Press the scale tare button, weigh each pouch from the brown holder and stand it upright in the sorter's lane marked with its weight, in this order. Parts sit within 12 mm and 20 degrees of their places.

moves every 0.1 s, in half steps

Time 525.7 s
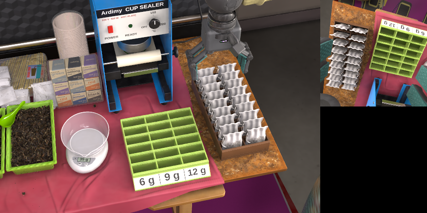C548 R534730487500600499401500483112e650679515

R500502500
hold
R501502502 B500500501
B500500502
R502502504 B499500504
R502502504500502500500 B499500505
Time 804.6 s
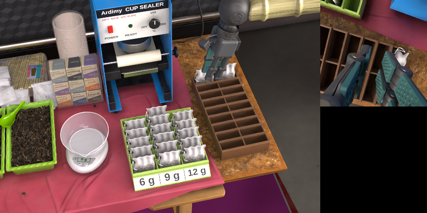C548 R538785544478597494476500597020e666722545

R487506567499500507500
R470512556499500507500
R468518539
R479524520501500502500
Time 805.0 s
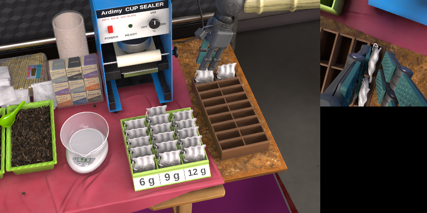C548 R533788554474596493476500597020e665723545

R488522506501500502500
hold
hold
hold
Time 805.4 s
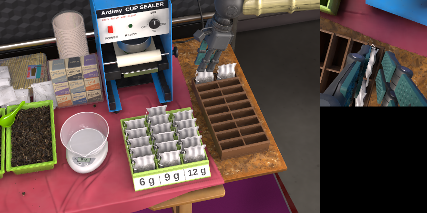C548 R532790555473596494476500597020e664723545

hold
R500514500
R504526503
R504534503
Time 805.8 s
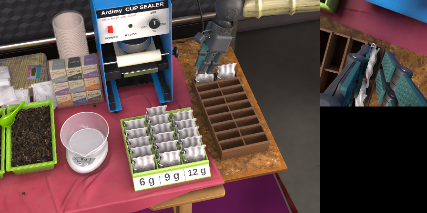C548 R533793555473596494476500597020e664724546

R500536500
R497530499
R498522501
R498512501
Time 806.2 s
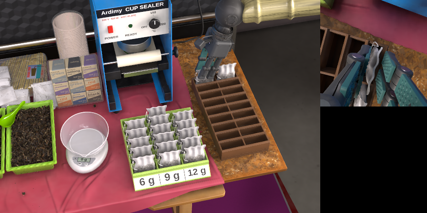C548 R533798555473596494476500597020e664725546

R498508501
R497504499
R499504498500500500486
hold
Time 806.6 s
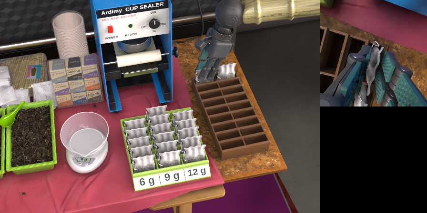C548 R533799555473596494476500597012e664726546

hold
hold
R497490499
R497470499
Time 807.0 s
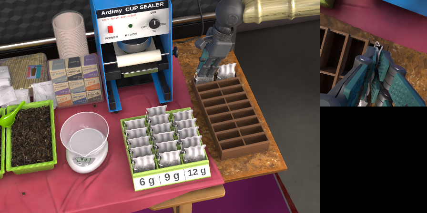C548 R533797555473596493476500597006e664726546

R497444499500500500497
R497424499e527500495
R497416499e527500495
R497420499
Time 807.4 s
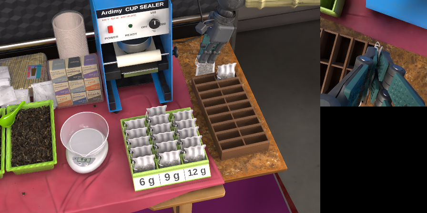C548 R533781555473596494476500597004e665723545

R496434488
R497452472499502498500
R491472451500504500500
R483490428500506500500
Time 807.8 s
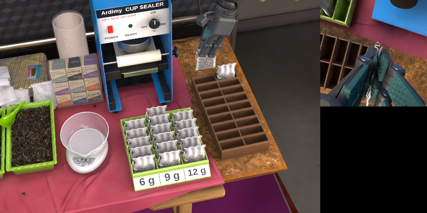C548 R533771547472596494478500598004e665719544

R471500412500508500500
R458502405499508498500
R442502408499508498500
R429502417500508500500
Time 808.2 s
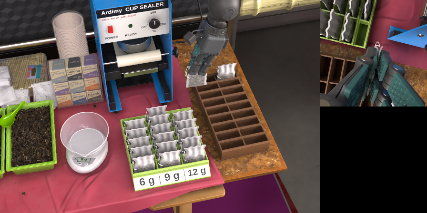C548 R523771528473596496484500599004e656712544

R417504430500508500500
R405502445500508500500
R398502458498508501500
R394502464498508501500
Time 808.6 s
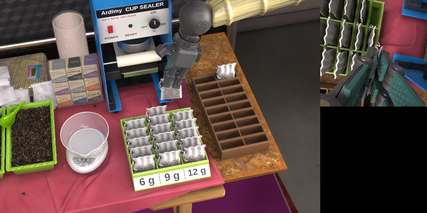C548 R503771517473596497490500600004e635702541

R395502466501508502500e423484485
R393502467501508502500
R393502467501508502500
R393502467499508503500
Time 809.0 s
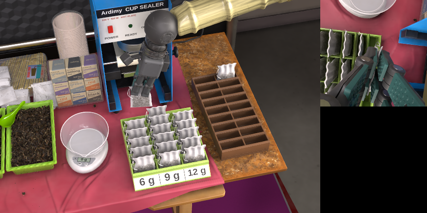C548 R481771509473596499496500600004e612698535

R393502467499508503500
R394502468500508500500
R396502467501510502500
R401506467501508502500
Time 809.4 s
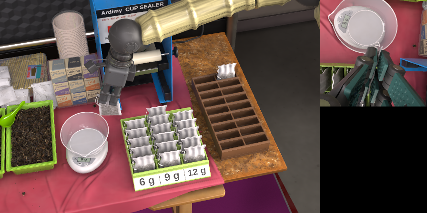C548 R459771502473596501503500600004e590696526

R410510474501508502500
R422518479501506502500
R438526484501504502500
R459534489
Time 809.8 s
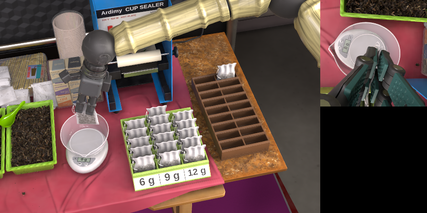C548 R445775497473596502506500600004e574699518

R476534497501502502500
R488528499
R494518501
hold
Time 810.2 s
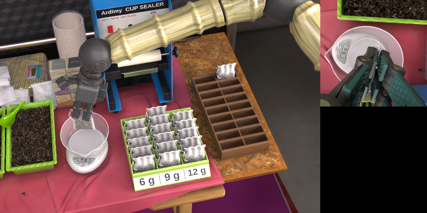C548 R443780497472596502507500600004e571701516

hold
hold
R498520501
R498536501
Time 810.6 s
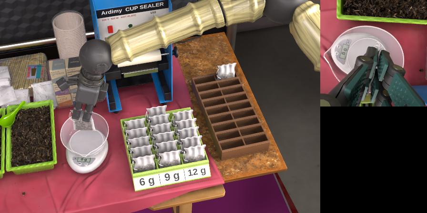C548 R443782497472596502507499600004e571702517

R496548502
R496548500500498500500
R497540499
R497528499
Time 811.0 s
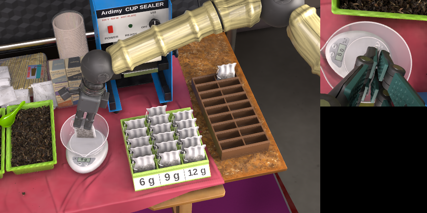C548 R443790497472596502506500600004e570705518

R498516501
R497510499499500498520
hold
hold
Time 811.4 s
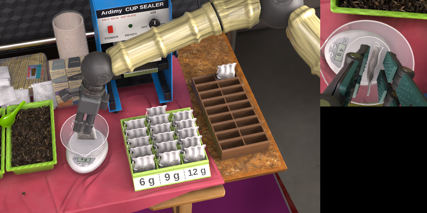C548 R443791497472596502506500600026e569706518

hold
hold
R496504502499500489500
R496506500499500480500
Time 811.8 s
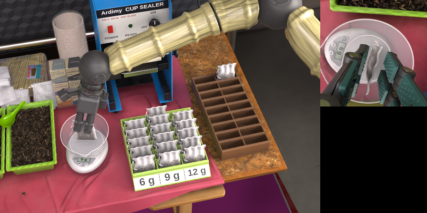C548 R443791497477597501506500600026e568707517

R495508498499500476500
R497508499500500473500
R497506499500500473500
R497508499499500476500
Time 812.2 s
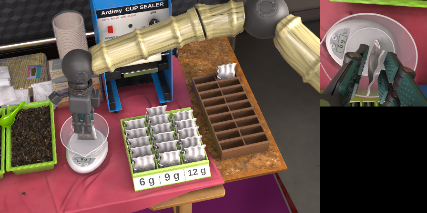C548 R443792497495600500506500600026e559709511

R497506499499500485500
R496504500
R497502499
hold
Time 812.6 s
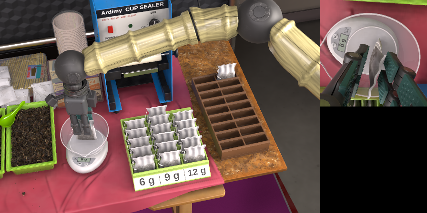C548 R442793496500600500506500600026e557710509

hold
hold
R502500504
R504500504
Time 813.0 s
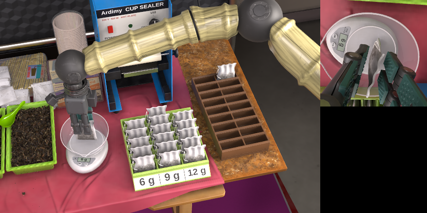C548 R442792497500600500506500600026e558710510

hold
hold
hold
hold
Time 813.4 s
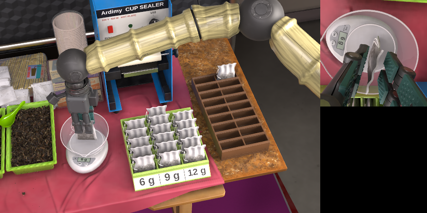C548 R443792497500600500506500600026e559709510

R497504499500500500481
hold
hold
hold
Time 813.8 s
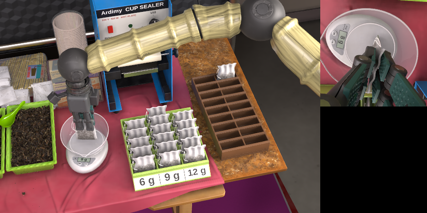C548 R444792497499600500506500600008e558709510

R494506496502500499497
hold
R492500497
R495478498
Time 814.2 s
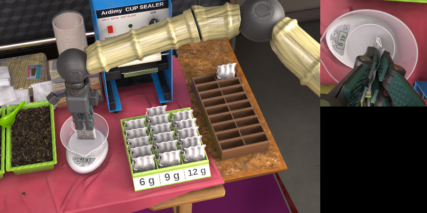C548 R443791497500600501506499600005e557710509

R500454500
R514434506500498500500
R532432515499492498500
R558446527497486499500
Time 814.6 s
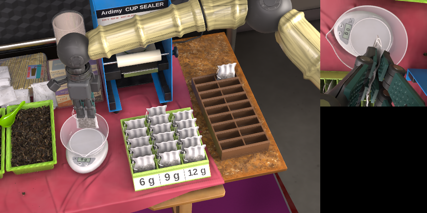C548 R447778498500600501502499600005e562703510

R583466536498482501500
R600484543500478500500
R604494546500478500500
R591504542499480498500
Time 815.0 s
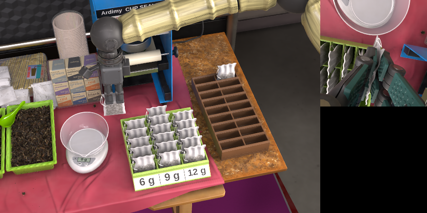C548 R468773507498600500486499599005e583698523

R569508530499484498500
R539510516500488496500
R513510503502492495500
hold
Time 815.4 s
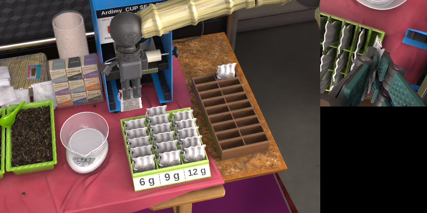C548 R477775511500600500478500598005e591698527

R500502500
R501504506
hold
hold
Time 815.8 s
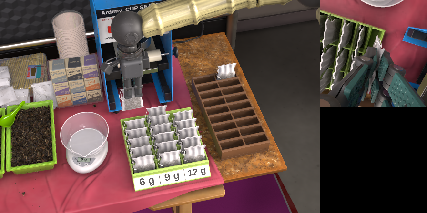C548 R478774512500600500479500598005e592699528

hold
R492506497
R494504496
R492504493
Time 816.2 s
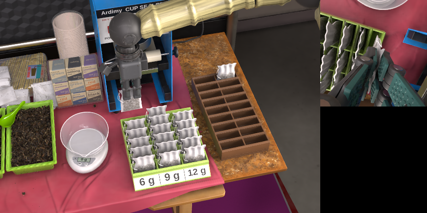C548 R477774510500600500479500598005e591698527

hold
hold
hold
hold
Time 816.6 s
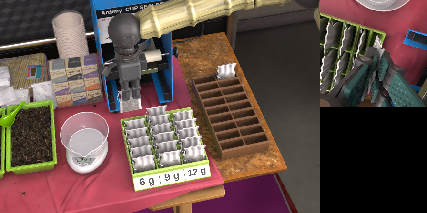C548 R477775510500600500479500598005e590699527

R498520505
R503538510
R503554510
R500556504
